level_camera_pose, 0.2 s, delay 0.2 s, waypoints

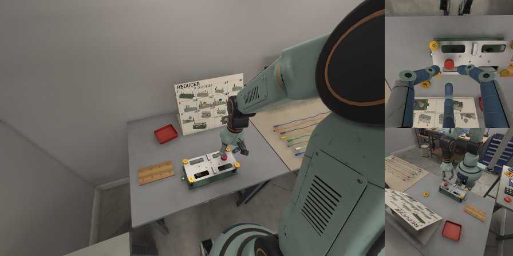R 156 558 355, 0 100 0, -98 0 22, 40, tips 0 -29 146, 24 14 147, -24 14 147. Base. Camera 715, 0 76 65, 100 0 0
R539640339500600500402500522040t500500500i500500500m500500500 B500500500

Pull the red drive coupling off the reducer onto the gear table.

R539645339500600501404500528041t500500501 B499500500
